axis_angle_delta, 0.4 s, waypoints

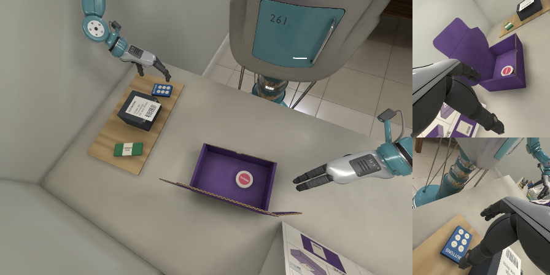R 279 -431 109, 0 2 -100, -12 99 2, 96, tips 16 -9 124, 21 102 125, 4 102 126. L 483 168 155, 11 -14 -98, -60 78 -18, 96, tips 15 12 123, 21 -106 124, 4 -106 126. Base. Camera 641 -24 657, -31 -22 -93, -35 93 -10

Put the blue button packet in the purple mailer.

right position: 0.2 0.0 -8.6; rotation: 0.02 0.01 1.00 3.3; thumb: 0.0 -0.1 0.0; index: 0.0 0.0 0.0; middle: 0.0 0.0 0.0
left position: 0.0 0.0 0.0; thumb: 0.0 0.0 0.0; index: 0.0 0.0 0.0; middle: 0.0 0.0 0.0
